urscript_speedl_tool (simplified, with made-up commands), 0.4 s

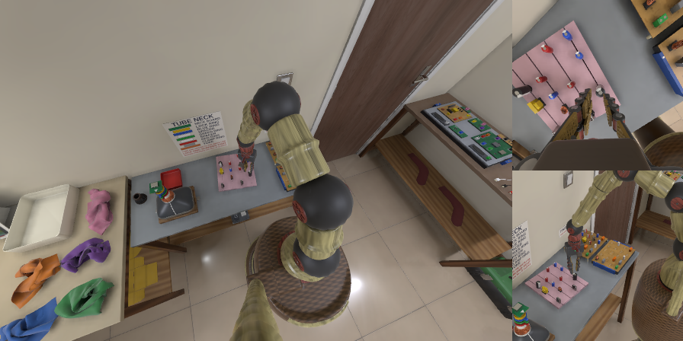R -43 901 512, 1 100 0, 95 -1 -30, 25. Camera 1001, 0 88 48, 100 0 0

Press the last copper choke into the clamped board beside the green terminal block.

speedl(in_tool([-0.103, -0.199, 0.013, -0.01, 0.02, -0.95]), a=5)
rq_move(208)
